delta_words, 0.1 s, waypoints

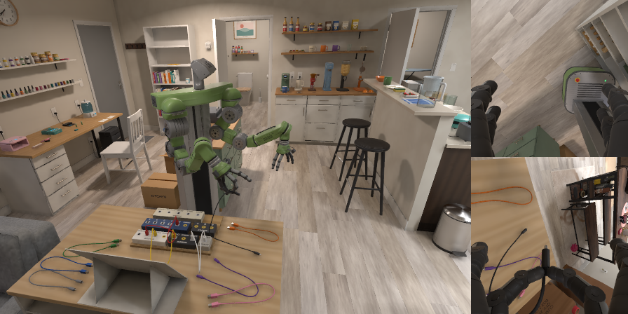R -20 660 1045, 59 77 -26, 68 -64 -36, 126, tips 18 -84 142, 18 82 143, -18 4 140, -18 -15 140. L 285 785 1524, 0 100 0, -79 0 -62, 126, tips 18 74 147, 18 -74 147, -18 -74 147, -18 74 147. Base. Camera 1775, -2 43 90, 100 4 0

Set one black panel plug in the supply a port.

R left 42 down 40 away 28 tipnear 8 ccw 1 tipleft 10t500500500i500500500m500488493r500511495 L right 0 tipaway 0 B500500500
